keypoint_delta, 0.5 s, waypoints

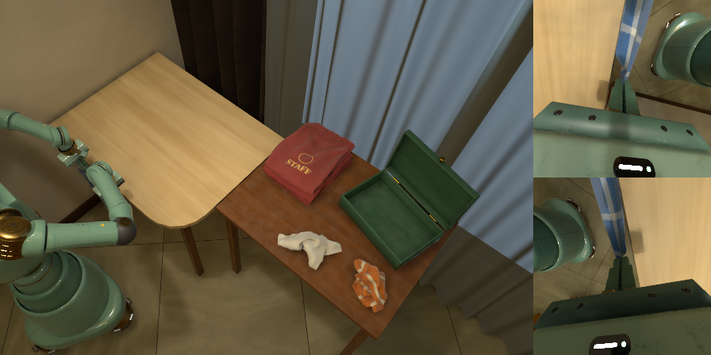R -596 1537 891, -1 99 15, 66 -10 74, 2. L -756 1537 1030, 15 99 1, -64 10 -76, 2. Base. Camera 1615, 1 84 54, 100 -2 0

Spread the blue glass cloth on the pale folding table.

R511506516500500494494502488 L510506512501500503495501497
